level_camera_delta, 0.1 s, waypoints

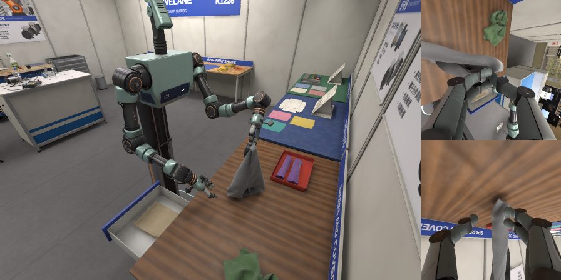R 1 776 691, 64 75 18, -28 1 96, 45, tips 0 -31 145, 12 30 147, -12 31 147. L 195 526 773, -28 72 -63, -40 -68 -61, 0, tips 0 6 144, 12 -6 146, -12 -5 145. Base. Camera 1716, -1 55 84, 100 2 0

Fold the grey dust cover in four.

R497502491501500500501t500500500i500500500m500499499 L496501489501500498500t500477486i500518490m500515492 B511457500
